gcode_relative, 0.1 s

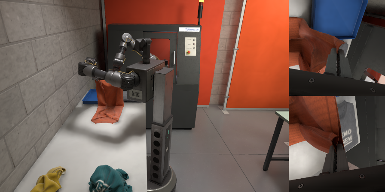R 452 -170 315, 29 -54 -79, 37 -70 62, 3. L 653 -64 314, 29 -54 -79, 37 -70 62, 4. Base. Camera -676 1376 934, 44 -81 -39, -88 -48 1

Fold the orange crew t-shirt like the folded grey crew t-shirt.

T1 G91 G1 X-5.3 Y8.6 Z-4.9 A0.9 B0.4 C-0.1 S0.0
T2 G91 G1 X-4.6 Y8.8 Z-5.1 A0.7 B0.4 C0.0 S0.0
